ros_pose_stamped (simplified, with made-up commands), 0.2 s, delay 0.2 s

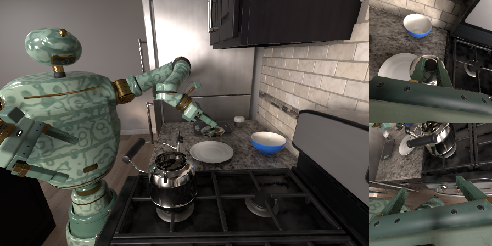R 433 -97 1136, 17 73 -66, 82 -47 -32, 110. L 520 372 1108, 54 59 -60, 74 -67 1, 25. Camera 919 -151 1362, -68 64 -36, 70 72 -5
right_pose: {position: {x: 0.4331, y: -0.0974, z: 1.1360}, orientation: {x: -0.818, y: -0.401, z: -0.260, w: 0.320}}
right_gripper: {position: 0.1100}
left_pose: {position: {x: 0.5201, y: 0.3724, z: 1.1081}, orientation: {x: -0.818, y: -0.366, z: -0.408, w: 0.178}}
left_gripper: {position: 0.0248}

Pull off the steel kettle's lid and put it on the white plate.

right_pose: {position: {x: 0.4330, y: -0.0975, z: 1.1361}, orientation: {x: -0.818, y: -0.401, z: -0.260, w: 0.320}}
left_pose: {position: {x: 0.4800, y: 0.4205, z: 1.0630}, orientation: {x: -0.753, y: -0.485, z: -0.378, w: 0.236}}
left_gripper: {position: 0.0000}
